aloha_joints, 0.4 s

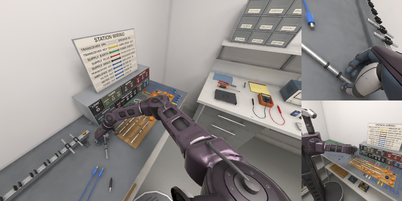R joints 75 15 -106 70 111 -36 -46, 507 71 869, 0 0 -100, 7 100 0, 18, tips 13 24 104, 20 55 105, 5 55 105, -8 34 56, -18 33 50. Torso joints 727. Base. Head -28 42. Camera 125 -41 1455, 65 -35 -67, -47 -88 0
[1.318, 0.260, -1.852, 1.222, 1.932, -0.636, -0.796, 0.23, 0.013, 0.024, 0.104, 0.020, 0.055, 0.105, 0.005, 0.055, 0.105, -0.008, 0.034, 0.056, -0.018, 0.033, 0.050, 0.727, 0.000, 0.000, 0.000, -0.490, 0.734]

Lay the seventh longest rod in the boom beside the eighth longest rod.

[1.294, 0.250, -1.845, 1.195, 1.930, -0.634, -0.817, 0.07, 0.013, 0.031, 0.104, 0.020, 0.047, 0.105, 0.005, 0.047, 0.105, -0.008, 0.034, 0.056, -0.018, 0.032, 0.050, 0.727, 0.000, 0.000, 0.000, -0.487, 0.734]
